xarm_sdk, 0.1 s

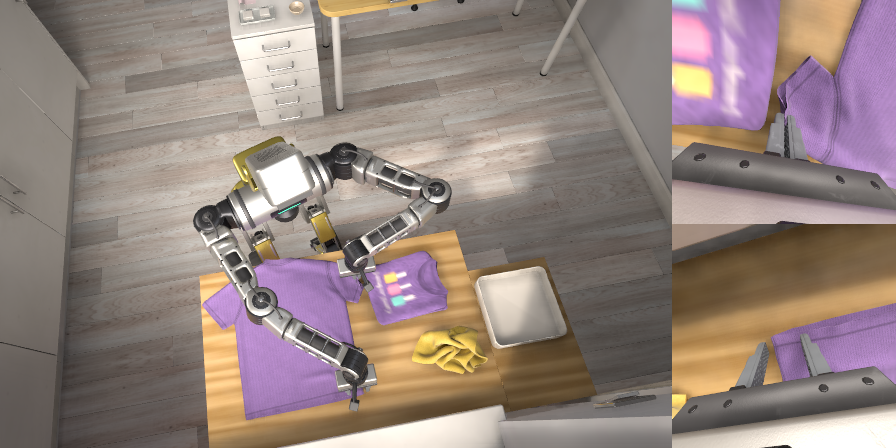R 640 -56 21, 23 -7 -97, -30 -95 -1, 45. L 335 106 34, 0 0 -100, -30 -95 0, 3. Base. Camera 727 -108 1459, -37 15 -91, 46 88 -4
right.set_servo_cartesian([640.1, -56.1, 20.9, -179.7, -13.7, -17.5])
right.set_gripper_position(348)
left.set_servo_cartesian([334.9, 106.3, 33.7, -179.8, -0.1, -17.4])
left.set_gripper_position(23)
base.move(0.0, 0.0, 0.0)

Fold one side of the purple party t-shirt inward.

right.set_servo_cartesian([641.1, -56.1, 18.9, -179.7, -13.7, -17.5])
left.set_gripper_position(45)
